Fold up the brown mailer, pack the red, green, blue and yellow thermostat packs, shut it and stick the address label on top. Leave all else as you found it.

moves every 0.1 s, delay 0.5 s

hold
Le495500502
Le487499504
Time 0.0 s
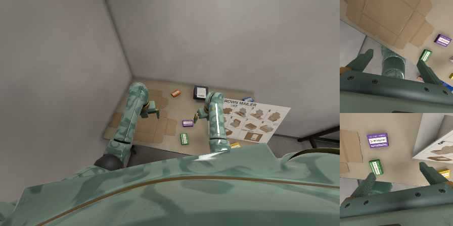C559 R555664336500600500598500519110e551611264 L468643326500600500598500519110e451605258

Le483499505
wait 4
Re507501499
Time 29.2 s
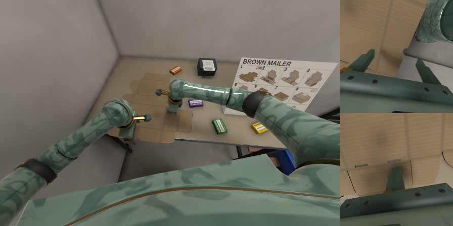C559 R501644339480598506504495600000e579578307 L459634301501600507496507400104e404594253

R471501537
R471500537
R472501534
R482501521
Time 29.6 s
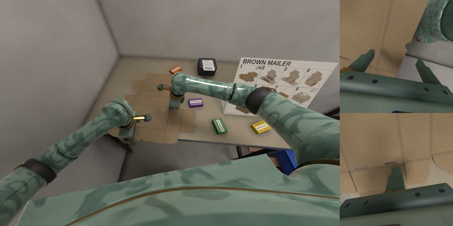C559 R499638345481598506504495600000e571575311 L459634301501600507496507400104e404594253

hold
hold
R501499500
R500501501
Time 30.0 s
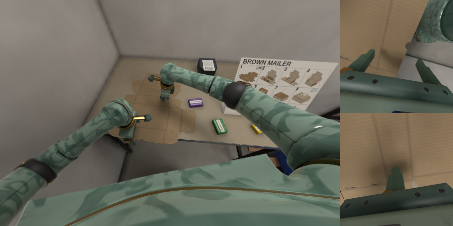C559 R488638359482598505504496600000e554572313 L459634301500600507496507400104e404594253

R501508506500504500500 L497501502504502496500
R502515510500507500500 L495502505509504492497
R502516507500506500500 L493503505511505490500
R501513502 L493502505512505489500e487505467
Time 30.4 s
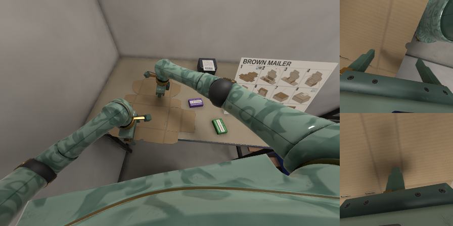C559 R483639364482598506504495600000e544569312 L459634301500600507496507400104e404594253

R501508500 L493502506512505489500
L493502507511505491500
L495501505507503494500
R502508499
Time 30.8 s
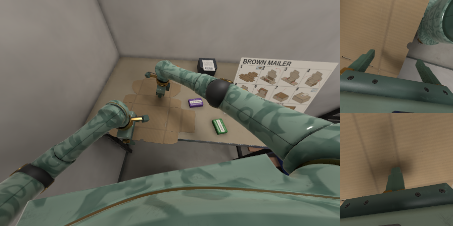C559 R484643367482598507510495599000e538569310 L457634302508599515493516401101e401596245

L500500501
L501500501500500500500
L500500501
L500502501
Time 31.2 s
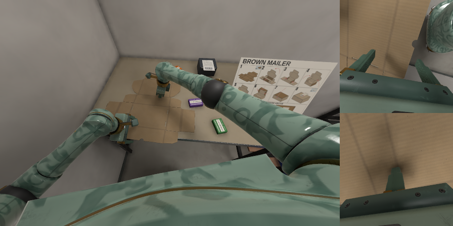C559 R483643368482598507512495599000e537569311 L455635305522593529490531406101e397596236

L500510502
L501519503
L501523504
L500521504500500500486
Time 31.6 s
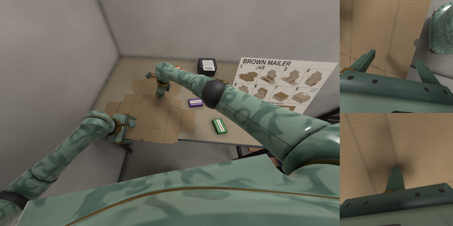C559 R484643368482598507512495599000e538569311 L454635305524592531490534407101e396596234

L500507505501500500500
L501490505502500500471
L501475504
R500509497 L501466506502499499486
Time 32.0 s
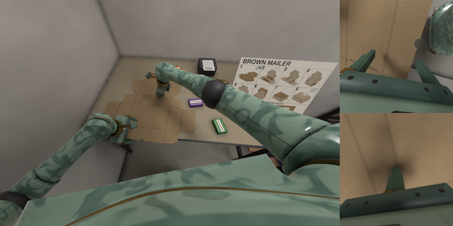C559 R484643368482598507512495599000e538569311 L455641306524592531490534406101e397598233

L501463507503499499500e496494510
L503463511504499499484e499495513
L503464514504499499500e499494517
L503465517505499499491e499493519
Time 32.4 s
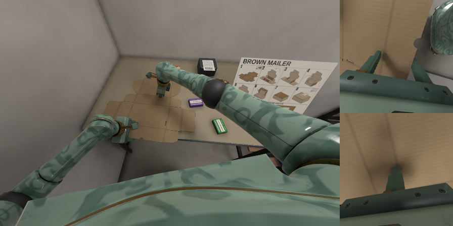C559 R484643369482598508512494599000e538569311 L455639307524592531489535407074e397597234

L503466521505500499500e501493522
L503470525504500499492e504493525
L503474528e507492528
L504477531501500500490
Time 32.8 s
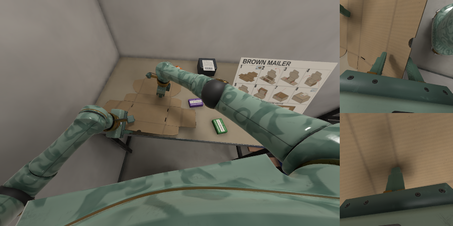C559 R484643369482598508512494599000e537569311 L455624309525591535490538408048e395594239

L504482533500500500500
L505488534498500500493
L505492535497500501500
L504494533497500501493
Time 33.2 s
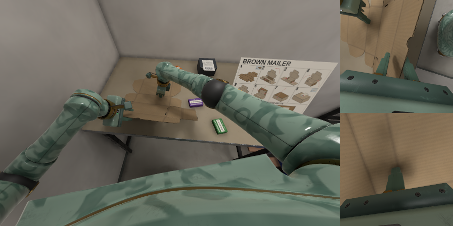C559 R484643369482598508512494599000e538569311 L456613317525588539490543410033e395592246

L502498519498499500500
R501506497 L500501505499499500491
R510494501 L499502498
R522479504499500500520 L498502497
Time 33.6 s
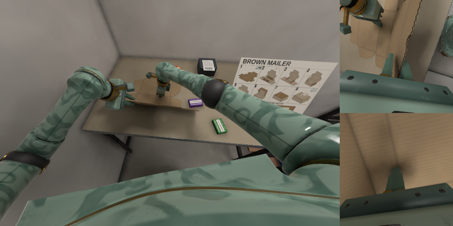C559 R484643369482598508512494599000e537569311 L457606331525589537490541409016e400587260

R531467504500500499500
R534465498501500497535e548491510 L501502495
R535467492502500494500e547489508 L502509480499498500500e497509487
R536470488502501493532 L503517464498497500500e493515476
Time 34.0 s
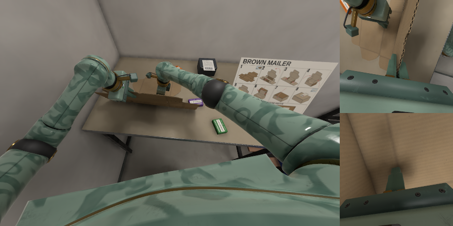C559 R486643369482598507512495599000e540569311 L458606337525591535490538408003e404584266

R536471485502501492500 L503524458498497500500
R536470485501500492532 L503528460497498500500
R537471486501500492500 L502535465492499500500
R535475486501500493500 L501538471486499500500
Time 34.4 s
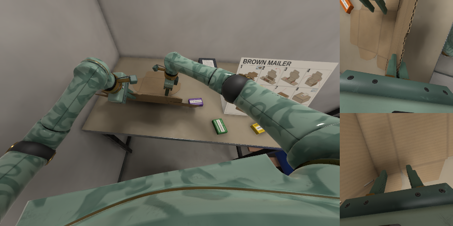C559 R499629369487599510512492599049e560567316 L458607333524590536491539408003e402586263

R522496484499499501500 L501538479482500501500
R508519482496498509500 L500536486482500501500e509504503
R502531481495497513500 L500534491483500501500e512505506
R501532480495497513500 L500532494485500501500
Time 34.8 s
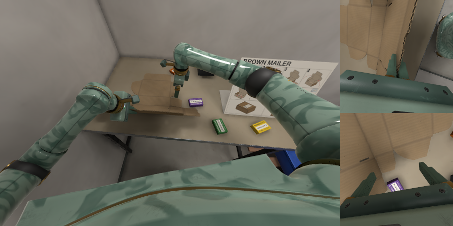C559 R512618364496599513512488599110e573563317 L459617318522591535494537407003e400592253

R500531480495497514500 L500526497490500500500
R500529482496497513500 L500519498494500500500
R500518488498498508500 L500511498
R500507496499499503500
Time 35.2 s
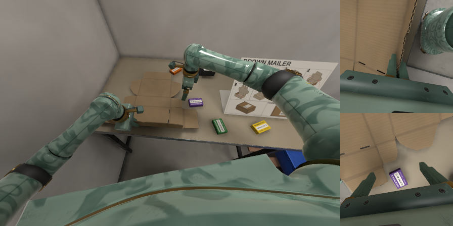C559 R520622356488599509510492599110e587565312 L460634310521597510494512401003e402595251

hold
hold
R496510502 L500509498
R492521503 L500508498
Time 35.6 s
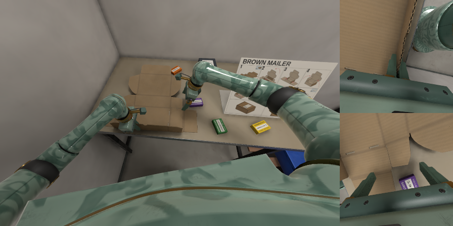C559 R520632350472596503507499600110e592572307 L459640310521598502494503400003e404595253

R491526503
R492522502
R494507493
R495490484500500500484
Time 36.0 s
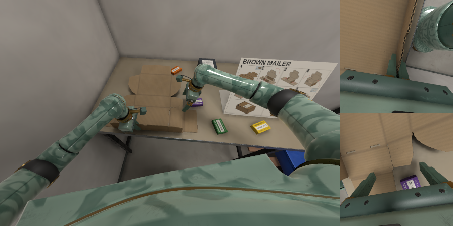C559 R519634349471596502506500600110e592574305 L459640310521598502494503400003e404595253

R496480483
R492478483499500500479 L500508499499499500500
R486479485499499499500
R481482489498498497495
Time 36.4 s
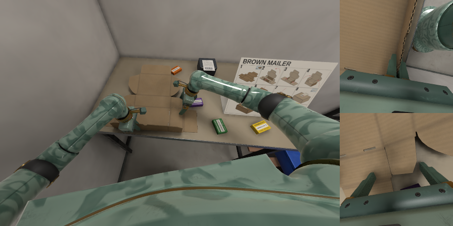C559 R516643350471596502506500600110e588577305 L460640310521598501494503400003e405595253

R477488495498499494500
R475495499498499493496
R473500501498499492500
R474502502499500490489
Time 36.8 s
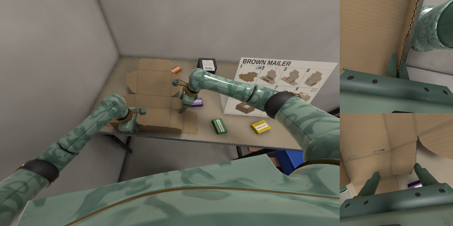C559 R514634343472596504508499600085e592575305 L459641309521598500493502400003e404595253

R475505502499500490500
R476507503499500490493
R479512505499500491500
R482517506500499493496
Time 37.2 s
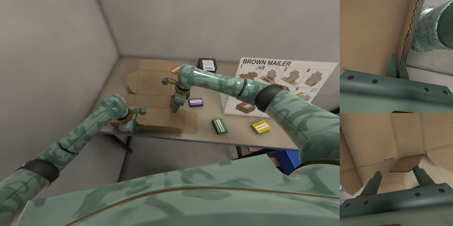C559 R504630342482598501507500600077e579572311 L460641309521598501493502400003e405595253

R486523505500499496500
R491521504500500498474
R497495506500500500500
R502466506500500501493
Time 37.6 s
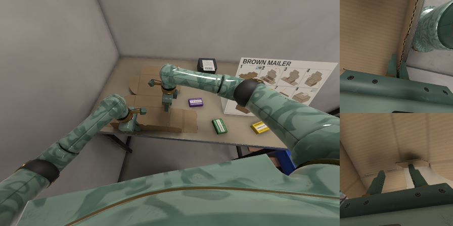C559 R495633342495600500507500600059e566571314 L460641310521598501494502400003e405595253

R505452497
R506453483500500500504
R508464470
R512478460500500500508
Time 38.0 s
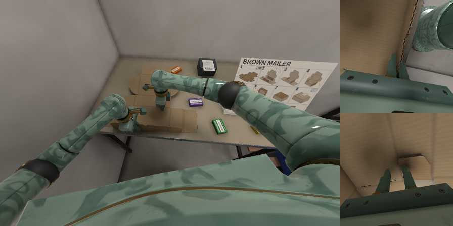C559 R490640344501600500506500600029e553573313 L460641310520598501494502400003e405595253

R515491454
R517498451499500500508
R517502450
R517503449499500499508
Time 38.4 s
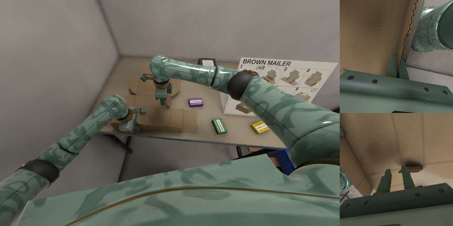C559 R492620339500600501507499600026e561564317 L460641310521598501494502400003e405595253

R517503449
R516503453
R510502470
R504501488
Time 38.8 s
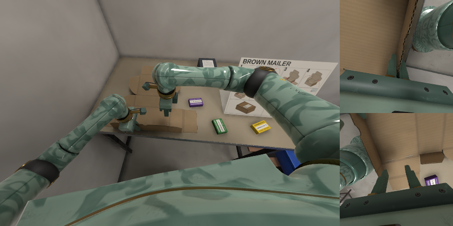C559 R499618319499600501506499600042e572563317 L460641310521598501494502400003e405595253

hold
hold
R504515487499500500505
R508531476e506527487
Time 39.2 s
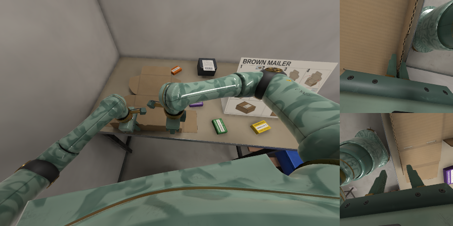C559 R505619302500600501506499600050e576563316 L460641310521598501494502400003e405595253

R507541481e507533482
R504541496e506529483
R501531511e504518488
R499517521
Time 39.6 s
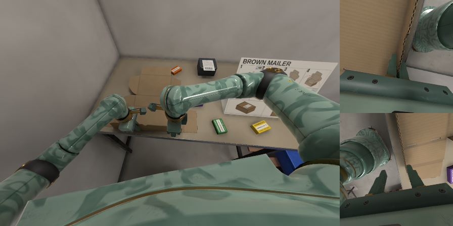C559 R506621298500600500507500600050e576565315 L460641310521598501494502400003e405595253

R497507526
R494502528 L500505499
R488500527
R482499524
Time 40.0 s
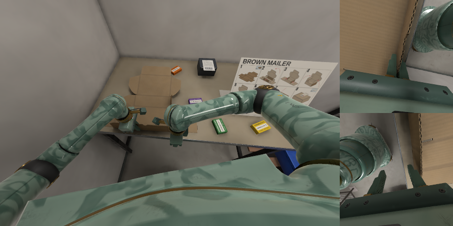C559 R508636294501600500506500600055e578574310 L460641310521598501494502400003e405595253

R477500517
R473500511500500501495
R471501505501500503500
R471503500501500506462
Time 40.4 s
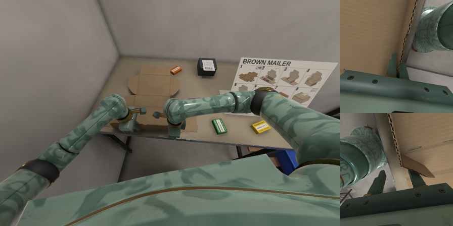C559 R506639305500600500506500600055e578576309 L460641310521598501495502400003e405595253

R476505496501500509500
R483505497501500510513
R491504502501500507500
R498502509500500503528
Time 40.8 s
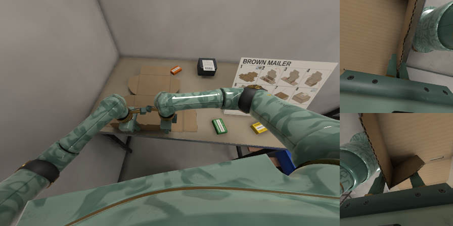C559 R495639312499600500507500600050e567576311 L460641310521598501495502400003e405595253

R500501513500500501500
R500500513500500501523
R499500513
R500500511500500500468
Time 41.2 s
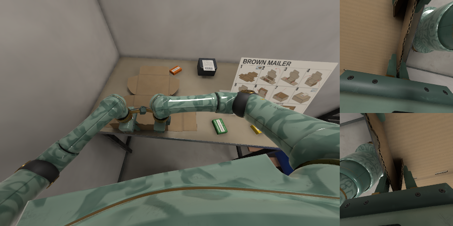C559 R487641311487599501506500600036e566580309 L459641310521598501496502400003e405595253

R498501501
R496501489500500500460
R495501483500500500460
R495501484500500500460
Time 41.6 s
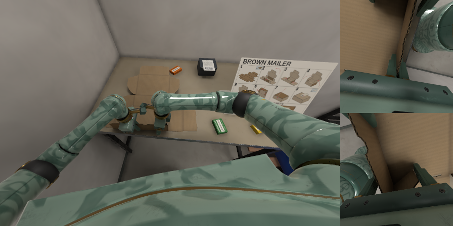C559 R487641316486599501506500600082e566579309 L460641310521598501496502400003e405595253

R497501489
R499501494500500500460
R500501497500500500460
R500501498500500500460
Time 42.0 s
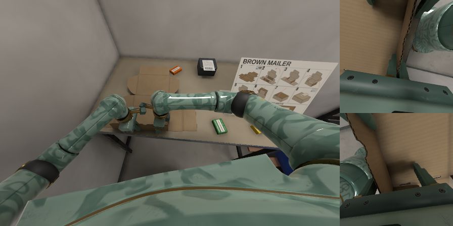C559 R485642313486599501506500600082e565580309 L459641310521598501496502400003e405595253

R500504499
R500507501
R500508501
hold
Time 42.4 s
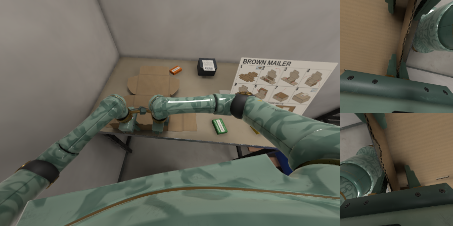C559 R485642310486599501506500600011e564580308 L459641310521598501496502400003e405595253

hold
L499504499499501500510
L497504499499500500521
L495502501499499500500
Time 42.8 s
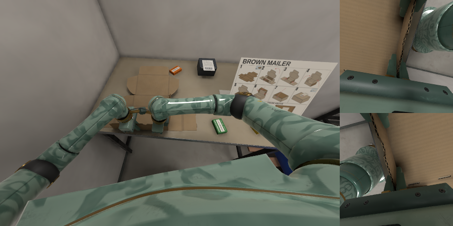C559 R484642310486599502505499600003e564581308 L459641310521598501496502400003e405595253

L491497503499498501519
L475492507499499504500
L458488511500500508520
L449489514501500511500e483485503
L450493516501500512507
